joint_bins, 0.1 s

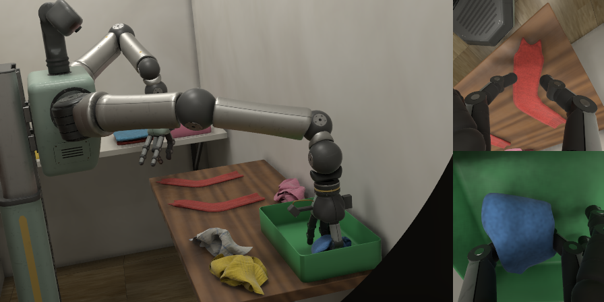R joints 100 45 -138 35 -69 37 -1, 586 -624 29, 1 -1 -100, 8 100 -1, 6, tips 0 -14 144, 23 80 144, 0 9 144, -23 80 144. L joints 123 44 -120 140 -69 11 46, 362 193 93, 0 -1 -100, 72 70 -1, 30, tips 0 25 145, 23 -103 129, 0 -23 147, -23 -100 131. Torso joints 649. Base. Camera -3 -1859 686, 27 92 -27, 95 -30 -9

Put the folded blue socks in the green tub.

128 128 128 128 128 128 128 29 128 124 129 128 131 126 128 133 129 128 131 126 128 128 128 128 128 128 128 61 128 128 128 128 128 128 128 128 128 128 128 128 128 128 128 128
